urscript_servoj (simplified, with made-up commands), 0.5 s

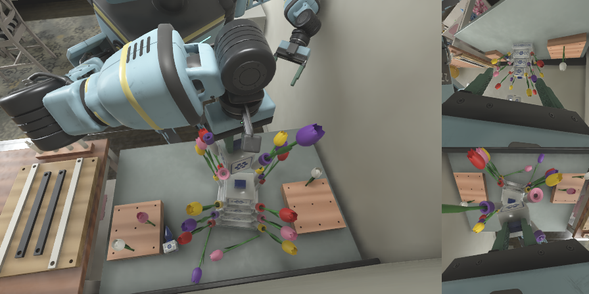R joints 146 32 -98 83 -64 102 78, 513 -185 470, -1 0 -100, -44 -90 1, 25. L joints 103 88 -84 131 129 -47 -56, 372 228 306, 14 -81 -57, 99 17 1, 90. Torso joints 433. Base. Camera 666 -377 853, -39 36 -85, 72 69 -3
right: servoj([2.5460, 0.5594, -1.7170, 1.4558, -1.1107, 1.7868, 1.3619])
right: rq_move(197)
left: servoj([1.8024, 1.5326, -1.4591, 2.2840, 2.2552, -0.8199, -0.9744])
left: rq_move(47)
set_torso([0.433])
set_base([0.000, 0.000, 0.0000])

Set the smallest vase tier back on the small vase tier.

right: servoj([2.4957, 0.5476, -1.7804, 1.4923, -1.1347, 1.6766, 1.7340])
right: rq_move(255)
